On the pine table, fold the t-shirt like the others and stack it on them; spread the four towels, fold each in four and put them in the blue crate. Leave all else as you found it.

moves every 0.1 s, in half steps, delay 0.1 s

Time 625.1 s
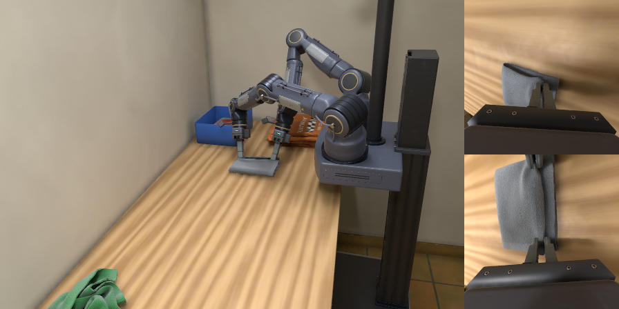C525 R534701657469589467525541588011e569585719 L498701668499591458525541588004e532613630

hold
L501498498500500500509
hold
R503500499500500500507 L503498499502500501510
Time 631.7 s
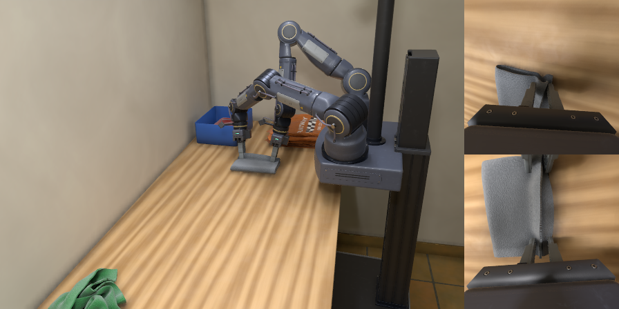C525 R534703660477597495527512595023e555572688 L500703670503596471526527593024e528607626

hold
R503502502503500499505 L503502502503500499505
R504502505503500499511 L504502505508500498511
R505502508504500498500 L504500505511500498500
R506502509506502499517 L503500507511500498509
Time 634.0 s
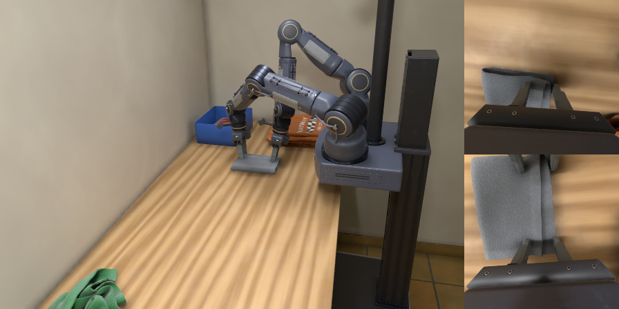C525 R535702663480598504528502596046e554569678 L501703673509599494527503596046e521601616

hold
R503502499500500500500 L501498498
hold
R502500501
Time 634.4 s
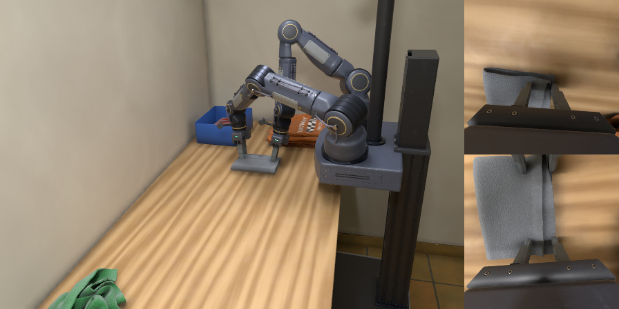C525 R535702662480598504528501596040e554569678 L501702673509599494527503596040e521601616

R501500498500500500494 L501500498500500500494
R500500496 L500500496
R499500494500500500493 L500500493500500500494
R500500493 L499500490
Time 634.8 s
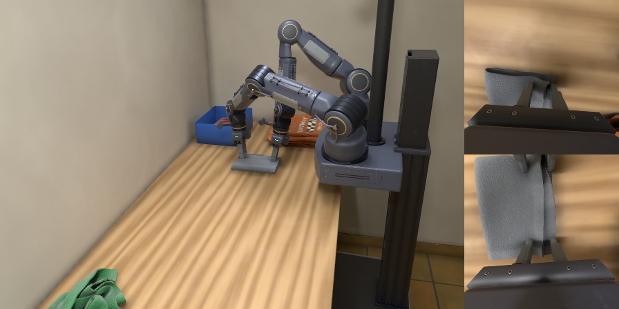C525 R535702662480598504528502596029e554569678 L501703673509599494527504596029e521601616

R500502493500500500494 L498498492500500500494
R499502490 L498498492
R498500492500500500493 L500498493499500502494
R499500490 L499500490
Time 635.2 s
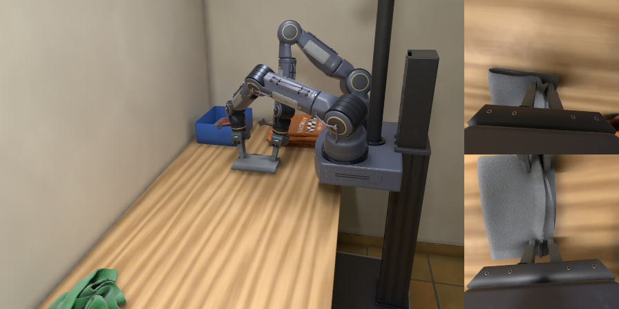C525 R534702661480598504528502596018e554569677 L501703671509599493527504596017e521600615

R498500492499500502492 L500500493497500501493
R499502490 L498500492497500501500
R498502492497500501492 L500500493496500502495
R498502489497500501492 L499498490496500502495
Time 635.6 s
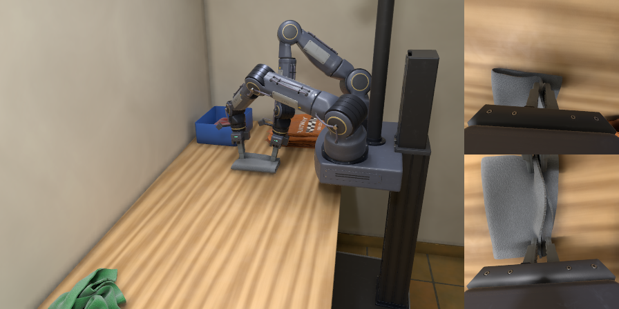C525 R534702659479598503528503596013e553570677 L500703670508599491527506596008e521600615

R497500491497500501493e495502492 L499498490494500501500
R498502492497500501493 L498500492494500501500
R500502493499500502494 L499500494494500501500
R500502496
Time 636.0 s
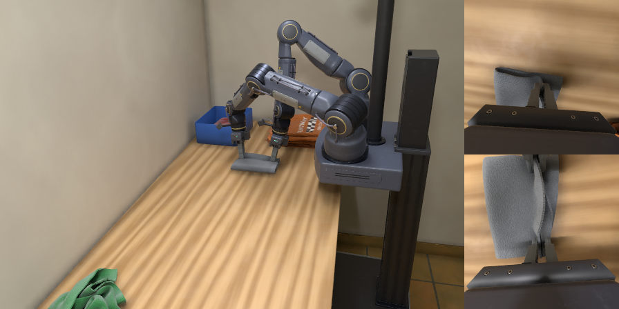C525 R533702658479598502528504596012e553570677 L500702669507599488527509596008e522600617

R499500497500498500500
R499502497
hold
hold
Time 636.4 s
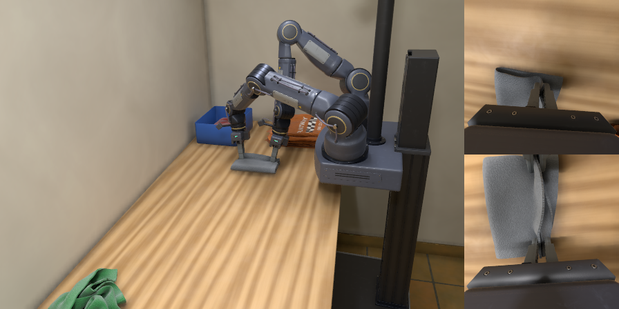C525 R533702658479598502528504596012e553569676 L500702669507599487527510596008e522600617

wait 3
R501502498500500500510
R502502501503500499513
R502502504
R503502507503498499514
R505502508
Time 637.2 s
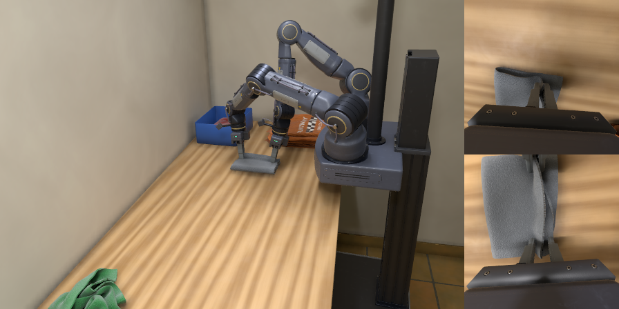C525 R534702659479598503528503596032e553569676 L500702669507599487527510596008e522600617

R505500508503500499507
R505500508
R503500507502500501506
R503500509
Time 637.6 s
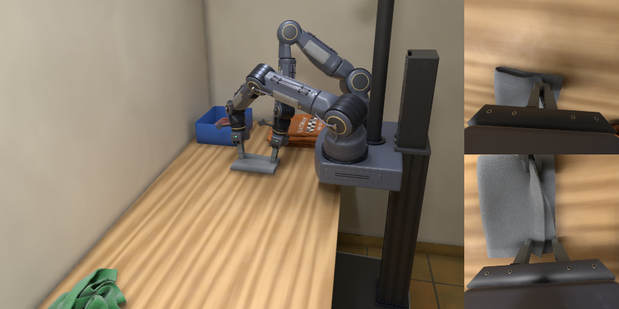C525 R534702660480598504528502596046e553569677 L500702669507599487527510596008e522600617

R503500509
R505500508501500498500
R503500507
R502500504507500497500
